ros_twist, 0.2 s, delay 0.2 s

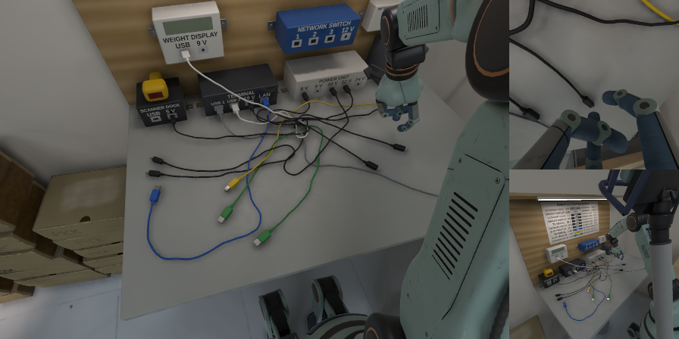R 405 -274 912, -14 -31 -94, -24 -91 33, 31, tips 0 29 103, 19 10 147, -18 10 147. Base. Head -15 56. Camera 55 192 1371, 54 -14 -83, -26 -97 0

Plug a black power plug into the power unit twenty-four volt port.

twist: {linear: {x: -0.048, y: -0.006, z: -0.009}, angular: {x: -0.26, y: 0.02, z: -0.57}}
gripper: {position: 0.031}
thumb: {thumb_x: 0.000, thumb_y: 0.000, thumb_z: 0.000}
index: {index_x: 0.000, index_y: 0.000, index_z: 0.000}
middle: {middle_x: 0.000, middle_y: 0.000, middle_z: 0.000}
cmd_vel: {linear: {x: 0.000, y: 0.000}, angular: {z: 0.00}}
head: {pan: 0.00, tilt: 0.00}
